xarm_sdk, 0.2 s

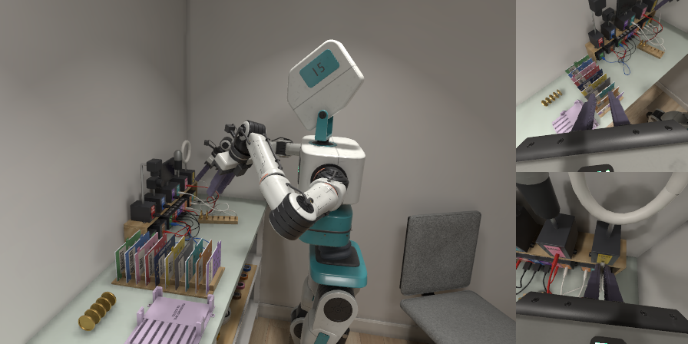R 675 -528 156, 60 -6 -80, -5 -100 4, 9. L 408 213 370, 47 -33 -82, -57 -82 0, 30. Base. Camera 162 1278 767, 10 -95 -29, -99 -12 5
right.set_servo_cartesian([674.6, -527.9, 155.6, 177.0, -36.8, -1.0])
right.set_gripper_position(61)
left.set_servo_cartesian([407.5, 212.5, 370.1, -179.8, -35.1, -35.0])
left.set_gripper_position(200)
base.move(0.0, 0.0, 0.0)

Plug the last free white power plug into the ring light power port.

right.set_servo_cartesian([678.5, -526.8, 158.5, 176.8, -37.7, -0.6])
right.set_gripper_position(0)
left.set_servo_cartesian([408.3, 212.4, 369.7, -179.9, -35.0, -35.0])
base.move(0.0, -0.1, 0.0)
